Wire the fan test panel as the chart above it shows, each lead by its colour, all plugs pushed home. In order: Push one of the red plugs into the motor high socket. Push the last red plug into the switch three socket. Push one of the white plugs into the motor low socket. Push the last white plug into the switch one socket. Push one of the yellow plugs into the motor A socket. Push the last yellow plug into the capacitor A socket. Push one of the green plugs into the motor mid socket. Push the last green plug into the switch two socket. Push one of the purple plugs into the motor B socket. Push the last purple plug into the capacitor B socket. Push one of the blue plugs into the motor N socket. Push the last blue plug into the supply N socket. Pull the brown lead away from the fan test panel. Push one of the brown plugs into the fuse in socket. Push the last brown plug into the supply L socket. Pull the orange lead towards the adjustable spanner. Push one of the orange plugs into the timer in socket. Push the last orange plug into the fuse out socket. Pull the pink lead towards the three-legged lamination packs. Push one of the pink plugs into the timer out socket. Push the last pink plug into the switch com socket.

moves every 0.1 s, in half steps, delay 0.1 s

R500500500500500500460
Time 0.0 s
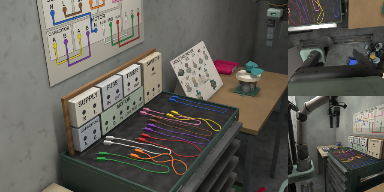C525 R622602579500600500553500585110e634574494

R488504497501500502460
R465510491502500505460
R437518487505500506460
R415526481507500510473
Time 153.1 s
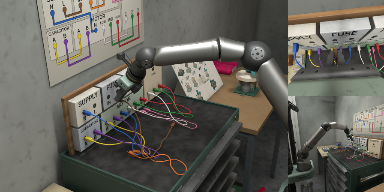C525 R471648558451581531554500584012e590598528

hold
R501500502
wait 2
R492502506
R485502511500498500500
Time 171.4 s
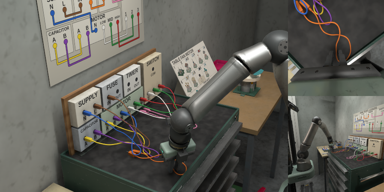C525 R521690501490597524592500539003e600583505

hold
hold
hold
R511490504500494500500
R522482510500484500500
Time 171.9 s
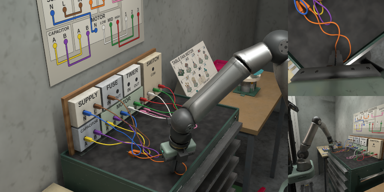C525 R521690501489597524592500540003e600583505

R527480512500474500500
R528480514499468498500
R528482514499466498500
R526484514500466500500e545486484
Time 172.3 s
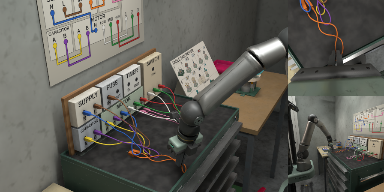C525 R527685504485597521581500558003e609579502

R525486517500466500500
R526488519500464500500
R525494517500464500500
R523496518500464500500
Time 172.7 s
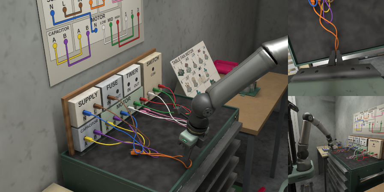C525 R533682507479596516563500578003e619575497

R522498521500464500500
R524500520500464500500
R522500521499464498500
R522500521501464497500
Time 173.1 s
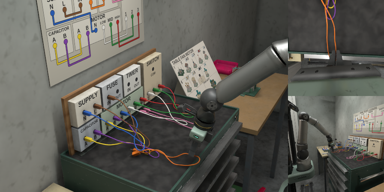C525 R538682512476597510539501592003e624574488

R521500523502464499500
R522500525501464502500
R526500534500464500500
R530500541500464500500
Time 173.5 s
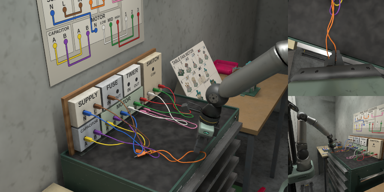C525 R543682517474596503513500599003e625574482

R533500549500464500500
R534500555502464499500
R531500559502464499500
R527500560500464500500
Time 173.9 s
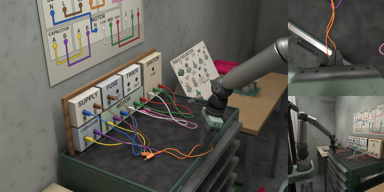C525 R550682529474597496485500599003e626574486

R523500562500464500500e517508571
R522500564502466499500
R523500566502466499500
R521502567500464500500
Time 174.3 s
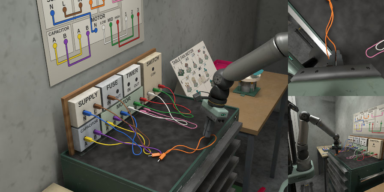C525 R556682543476597490459500591003e629575501

R521502572500464500500
R521502576500468500500
R522506582500476500500
R524516588502484499500
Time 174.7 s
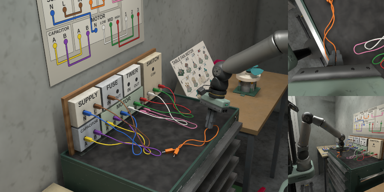C525 R561682559480596483437500578003e634580518

R523524580502492499500
R517528567
R512524547
R509518529500500500519
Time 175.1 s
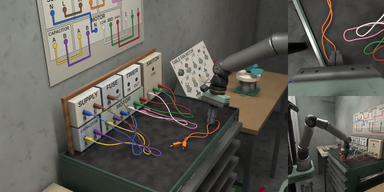C525 R566688576481597482433500574003e636588532

R502508514
hold
hold
hold
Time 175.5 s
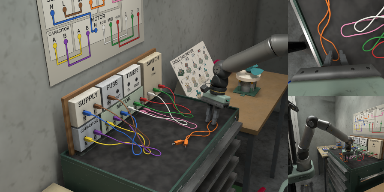C525 R566689579481597482433500574022e637590536

hold
R499482498
R496462495
R479452479496506506500
R461450463492510512500
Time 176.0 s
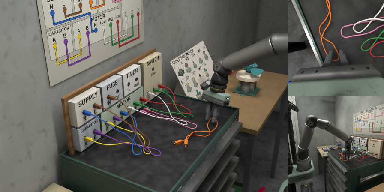C525 R566685578481597482433500574022e637588533

R446458448490514516500e504488479
R433468438487516519500
R429474435485516520500
R432474436487516519500
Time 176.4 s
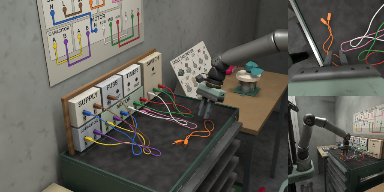C525 R554676567468592478441499580022e637585528

R436476441488516517500
R445480450490514516500
R459486462491510513500
R473488475493506508500
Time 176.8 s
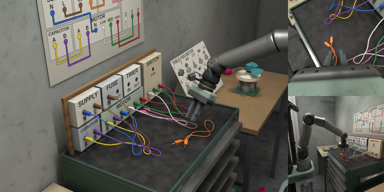C525 R540671554453585474451499587022e636583524

R485494487497502503500
R493498494499502503500
hold
hold
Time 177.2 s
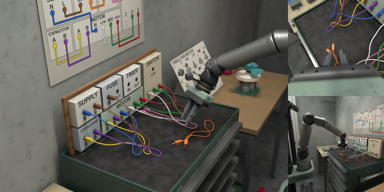C525 R536669550449582473454500589022e636583523

hold
R505504491500502500500
R509512481500504500500
R514516472500506500500
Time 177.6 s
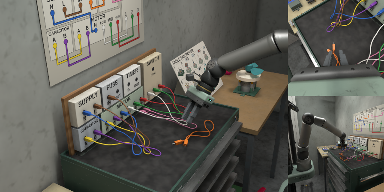C525 R537670549449582474455500589022e636582523

R517518470500508500500
R514516474500508500500
R511512480500506500500
R506506489
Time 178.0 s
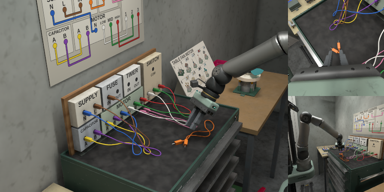C525 R540674543447582477460500592022e637580517

R503502497
hold
hold
hold
R498500501500494500500
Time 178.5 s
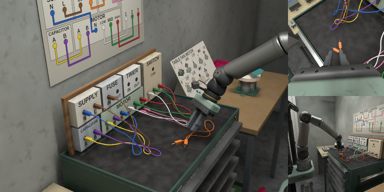C525 R540674542447582477460500592022e638579515

R496502500500486500500
R495502502500476500500
R495502502500470500500
R493504503500466500500
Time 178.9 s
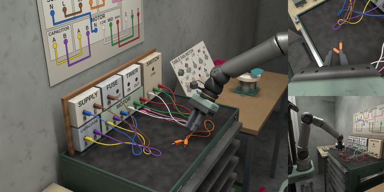C525 R539674542451582470448500585022e638581521

R493504503500466500500
R494504505500466500500
R495504504500466500500
R495506504500466500500
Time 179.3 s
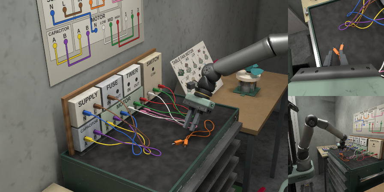C525 R538675543460582458427500569022e636587532

R495504502500466500500
R493504503500466500500
R494504505500466500500
R496504506500466500500
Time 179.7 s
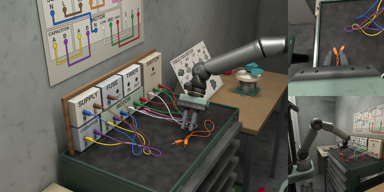C525 R537676544473582449412500547022e631594541

R495502504500466500500
R495504504500466500500
R495504504502466499500
R496504506502470499500
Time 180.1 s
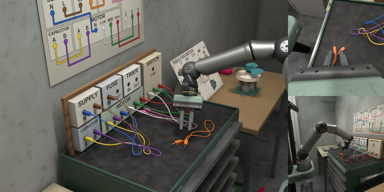C525 R536677545487582444402500522022e625601548

R496504506500474500500
R497502503500480500500
R498500501500488500500
R500500500500494500500
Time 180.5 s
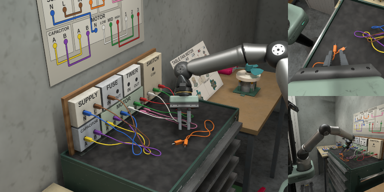C525 R535677546498582443400500504022e619605552

hold
hold
hold
R500508491500506500500
R502516479500514500500
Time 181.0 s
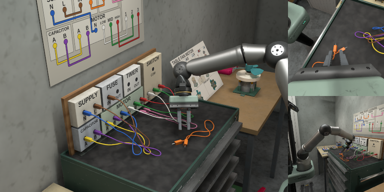C525 R535678546499582443400500502022e619606552

R506520473500520500500
R505522472500520500500
R502524475500514500500
R499524478500508500500
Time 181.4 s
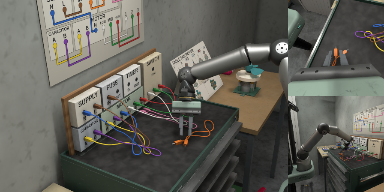C525 R536682541492582443401500515022e622603550

R499524483500504500500
R498524486
R498516490
R498506496
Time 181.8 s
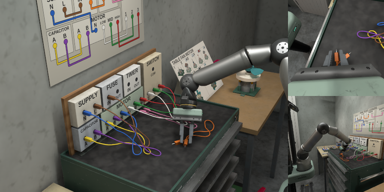C525 R535687537489582444402500519022e622603550

R500502504
R501502513
R503500516
R504500518
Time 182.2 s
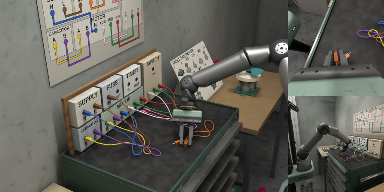C525 R535688537489582444402500519022e622604551

R503502516
R504502514
hold
R502502504
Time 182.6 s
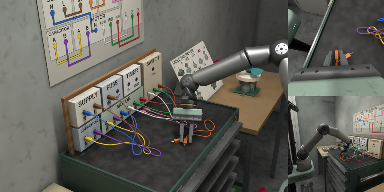C525 R536688541489582444402500519022e622604552

R501502502500500500478
hold
R501502502
hold
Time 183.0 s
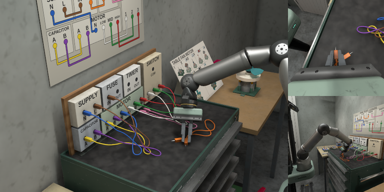C525 R536688541489582443402500519012e623605552

hold
hold
R496482500
R491466500500502500500
R480468505500512500500
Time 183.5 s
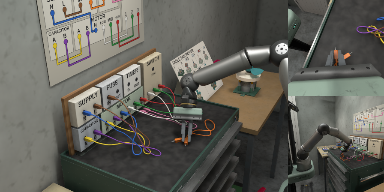C525 R536687541489582444402500519012e623604551

R471480513500522500500
R464488523499530503500
R460492527499534503500
R457492531499536503500
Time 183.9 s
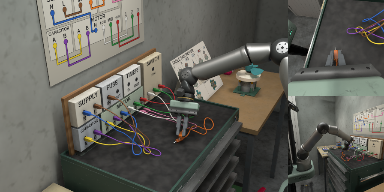C525 R530682544480582446406499533012e622602549

R457490531501538502500
R462484528501538502500
R467480524498536501500
R474474520498536501500
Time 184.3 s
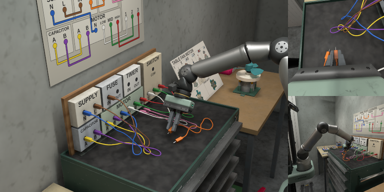C525 R521679551465581453419498559012e621601548

R480468518501536502500
R486462513501536502500
R491458513499536503500
R490456518499536503500
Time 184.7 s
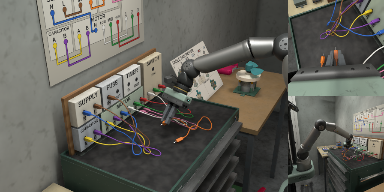C525 R516672555452581465439498579012e622595541

R488458521499536503500
R486460526500536500500
R485462531500536500500
R484464533499536503500
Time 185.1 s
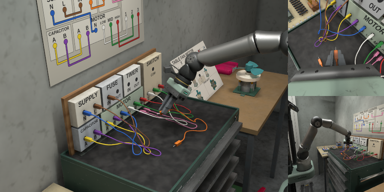C525 R513663560443580479463498593012e623588532

R483468536499538503500
R482470537501538502500
R477474537501536502500
R474478536499536503500
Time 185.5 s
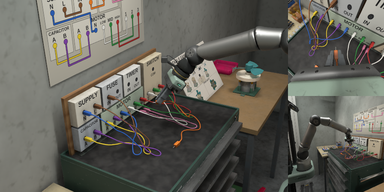C525 R510655567439579496492498600012e620585525

R471480537498536501500
R468482536500536500500
R464486536501536502500
R458486539501536502500
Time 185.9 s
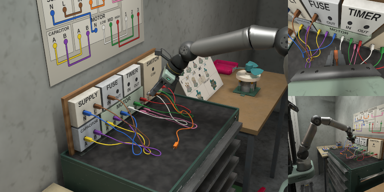C525 R503651576439578513519499598012e614584521

R455488542501538502500
R461492535501536502500
R468494527501530502500
R473496523500518500500
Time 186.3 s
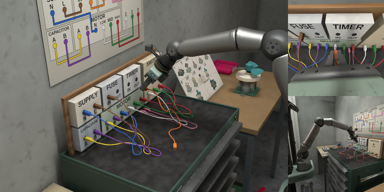C525 R494648584444578529546500589012e602587520

R473500519500508500500
R483500512
R494500505
hold
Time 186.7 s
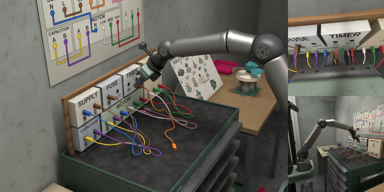C525 R489648588447577534553500585012e596590520

hold
hold
hold
R493500503497500499500
R484500509497500497500
